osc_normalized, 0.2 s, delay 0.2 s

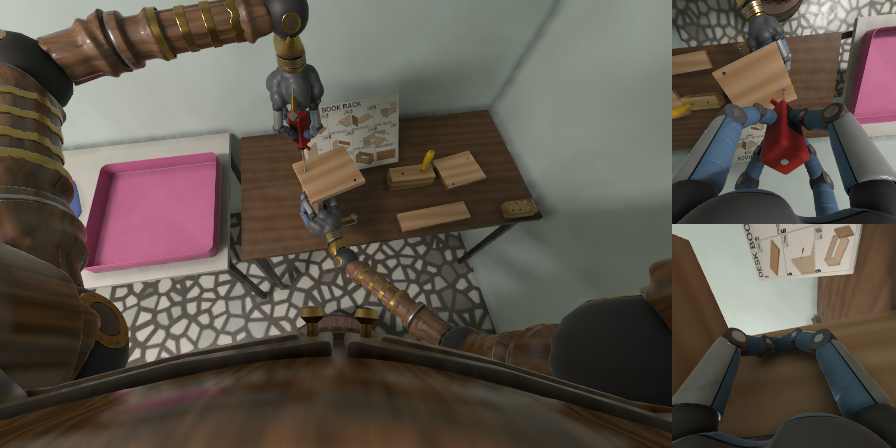R 624 107 202, 89 46 -3, -40 73 -55, 16, tips 0 -19 175, 13 -10 174, -2 16 175, -16 7 174. L 648 111 507, 0 3 -100, -76 65 2, 34, tips 0 25 179, 26 -2 177, -2 -28 179, -28 0 179. Base. Camera 95 2 1081, 42 1 -91, 2 -100 0

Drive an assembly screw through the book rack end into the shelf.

[0.000, 0.000, 0.000, 0.000, 0.000, 0.000, 0.99, 0.000, 0.000, 0.000, 0.000, 0.000, 0.000, 0.000, 0.000, 0.000, 0.000, 0.000, 0.000, 0.000, 0.001, -0.004, 0.000, 0.000, 0.000, 0.81, 0.000, 0.000, 0.000, 0.004, 0.006, 0.009, 0.006, -0.001, 0.000, 0.000, 0.000, 0.000, 0.000, 0.000, 0.000]
